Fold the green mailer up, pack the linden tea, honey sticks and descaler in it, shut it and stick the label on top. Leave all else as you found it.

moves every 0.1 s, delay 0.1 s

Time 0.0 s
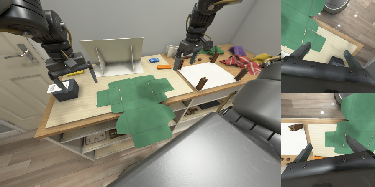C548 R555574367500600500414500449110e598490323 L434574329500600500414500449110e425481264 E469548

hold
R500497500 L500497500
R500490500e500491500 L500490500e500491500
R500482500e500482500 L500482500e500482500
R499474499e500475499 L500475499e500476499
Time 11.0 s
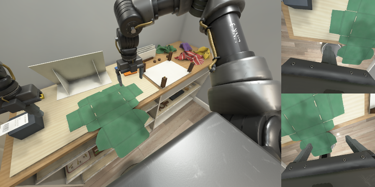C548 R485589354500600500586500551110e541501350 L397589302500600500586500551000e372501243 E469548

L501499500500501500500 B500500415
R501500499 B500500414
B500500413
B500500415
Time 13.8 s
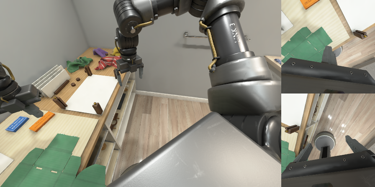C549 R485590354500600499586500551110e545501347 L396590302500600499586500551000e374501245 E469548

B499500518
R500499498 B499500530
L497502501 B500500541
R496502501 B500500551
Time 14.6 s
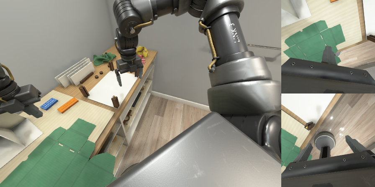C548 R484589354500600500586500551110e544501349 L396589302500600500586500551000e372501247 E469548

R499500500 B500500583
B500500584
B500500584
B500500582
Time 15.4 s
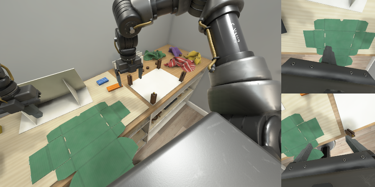C548 R484589354500600500586500551110e547501348 L396589302500600500586500551000e373501250 E469548

R501500500 B500500556
B500500545
R502500501 B500500536
R502500501 L502500501 B500500525
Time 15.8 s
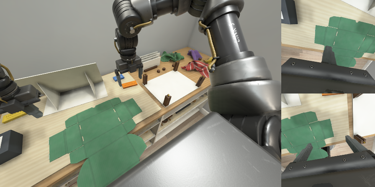C548 R484589354500600500586500551110e546501348 L396589302500600500586500551000e373501249 E469548

B500500513
R502500500500501500500 L502500502
hold
hold
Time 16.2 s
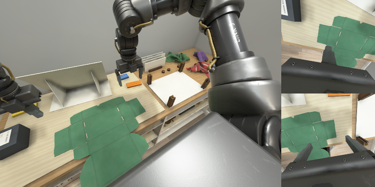C548 R485589354500600500586500551110e544501349 L396589302500600500586500551000e373501247 E469548

hold
hold
E502501
E519506
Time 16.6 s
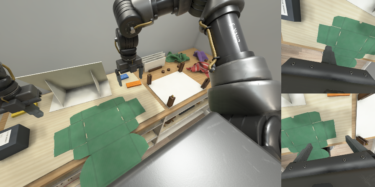C548 R485589354500600500586500551110e544501349 L396589302500600500586500551000e373501247 E469548

E548514
E581524
E603530
E606531
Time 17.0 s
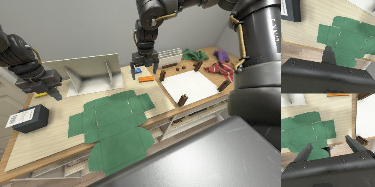C552 R509588355500600500595500532110e566500338 L413588322500600500595500533000e378500273 E481551

E587526
E555516
hold
hold
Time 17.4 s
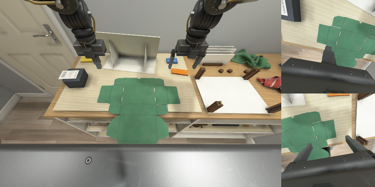C558 R550587345500600500600500498110e598498310 L448586347500600500600500499000e399498312 E501557

hold
hold
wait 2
R487513499500515500470 L499518488
R474527497500531500500 L497537477500500499500
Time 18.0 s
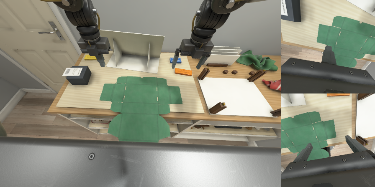C558 R553586344500600500600500496110e600498308 L450586348500600500600500497000e401498315 E502557

R465536497500539500500 L495549470
R464534498500539500500 L494548472500501498500
R465534497500539500500e473524522 L495547471e491526510
R467535496500539500500e472525521 L497546469
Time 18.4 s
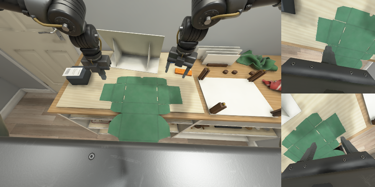C558 R539600343500600500583500445080e589510319 L449606336501600500600499496000e395511319 E502557

R468534496500539501500e472527519 L497545470500500499500
R467534497500539501500 L497546470
R466534498501539500500 L496547471499500498500
R466536497501539500500 L496544473
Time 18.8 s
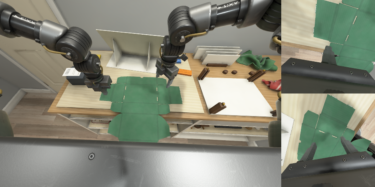C558 R527613342500600500549500413080e580518325 L447622326502600500600498496000e394521323 E502557

R469538497500535500500 L497529482
R475541497500529500500
R486544498500518500500 L501500499
R496544499e492532505
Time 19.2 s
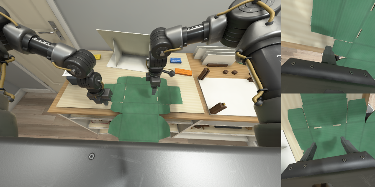C558 R515628341501600500502500400080e569533330 L447635318503600499600497496000e394532326 E502557

R500534500e495522502
R500523500501500501500
R500510500
R500510500500500500500
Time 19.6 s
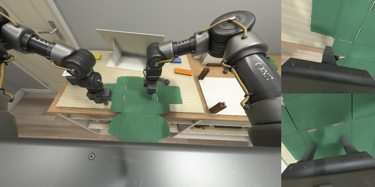C558 R513640342500600500495500400080e566541332 L446633318503600500600497496000e393531326 E502558

hold
R499510500
hold
hold
hold
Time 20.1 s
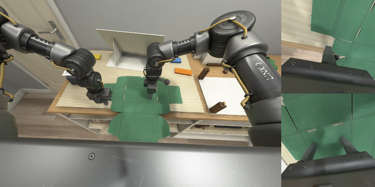C558 R513640342500600500495500400080e565541332 L446633318503600500600497496000e393531326 E502557

L499501503
hold
hold
hold
R500510500 L500511503500501500500
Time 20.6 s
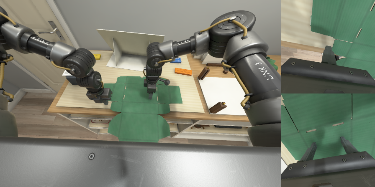C558 R513640342501600500495500400080e565541332 L446634319503600500600497496000e393531326 E502557

L500521503e503515505
L500522503e504515505
L500513502
L503506501
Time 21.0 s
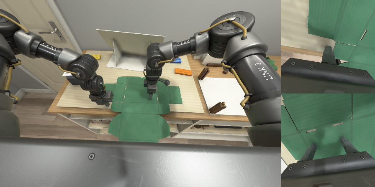C558 R513641342500600500495500400080e565542332 L446641319503600500600497495000e395536327 E502557

L506502501
L509502501
L510501501
L508495501
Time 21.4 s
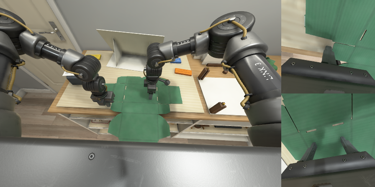C558 R513641342500600500495500400080e565542332 L449641319503600500600497495000e398537329 E502557

L506488501
L507484501
L510483501
L515481501
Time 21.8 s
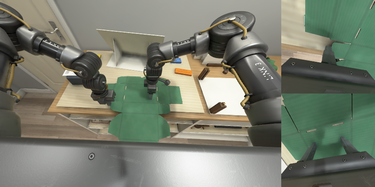C558 R514641342501600500495500400080e566542332 L450637319502600500600498495000e399534329 E502557

L521478501500500498500
L528479500500500495500
L534483500500500492500e509489500
L537493500499500490500e506499503
